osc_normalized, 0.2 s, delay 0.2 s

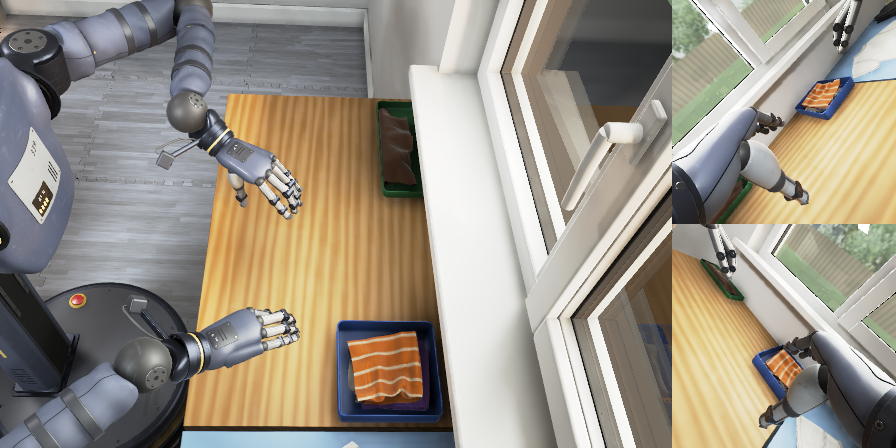R 499 -235 933, 32 21 -93, 78 50 38, 96, tips 15 -11 123, 21 102 125, 4 105 125, -13 105 122, -28 104 103. L 494 40 932, 33 -19 -93, -80 46 -38, 96, tips 15 11 123, 21 -103 125, 4 -105 125, -12 -106 122, -28 -104 103. Base. Camera 577 -668 1846, 4 59 -80, 100 0 5

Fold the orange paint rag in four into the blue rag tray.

[-0.005, 0.000, 0.002, 0.000, 0.000, 0.000, -1.00, 0.000, 0.000, 0.000, 0.000, 0.000, 0.000, 0.000, 0.000, 0.000, 0.000, 0.000, 0.000, 0.000, 0.000, 0.000, 0.001, 0.000, 0.002, 0.011, -0.004, 0.014, -1.00, 0.000, 0.000, 0.000, 0.000, 0.000, 0.000, 0.000, 0.000, 0.000, 0.000, 0.000, 0.000, 0.000, 0.000, 0.000, 0.000, 0.000, 0.000]
